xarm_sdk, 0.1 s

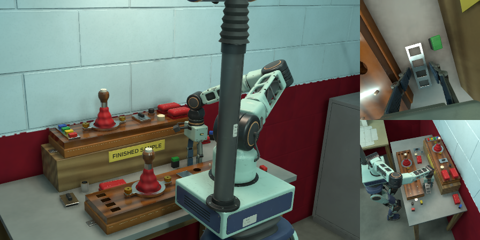R 471 -190 24, 0 0 -100, 99 -12 0, 61. Base. Camera -784 778 751, 77 -55 -32, -57 -82 3
arm.set_servo_cartesian([470.9, -190.3, 24.1, 180.0, 0.1, 83.3])
arm.set_gripper_position(375)
base.move(0.0, 0.0, 0.0)

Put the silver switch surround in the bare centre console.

arm.set_servo_cartesian([470.8, -190.4, 23.9, 180.0, 0.1, 83.3])
arm.set_gripper_position(227)
base.move(0.0, -0.1, 0.0)
